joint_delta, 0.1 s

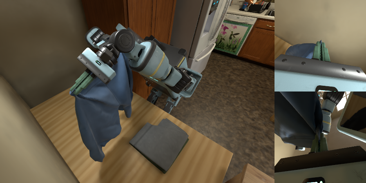R joints -22 140 97 103 155 -22 166, 440 23 1346, 13 99 3, -96 12 24, 3. L joints 159 12 -75 43 -109 75 -117, 719 148 1362, 88 -9 -47, 20 -82 53, 3. Torso joints 319. Base. Camera 806 500 1644, -51 -51 -69, -69 72 -2

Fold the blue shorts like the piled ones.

R500497501502500500499497 L499501499501498498503497 B492525482
